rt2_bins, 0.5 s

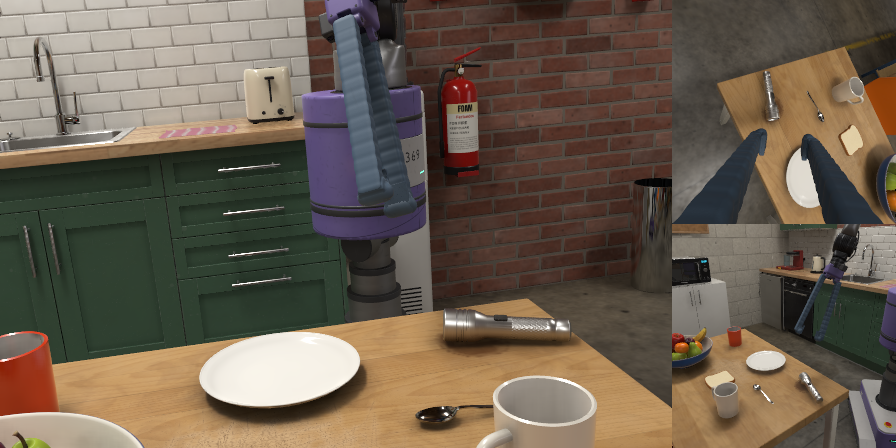R 428 -601 196, 35 -33 -87, 15 -90 40, 70. Camera 905 -1374 388, -57 78 -25, 81 58 -8

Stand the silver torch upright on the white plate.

0 208 141 109 129 184 133 161
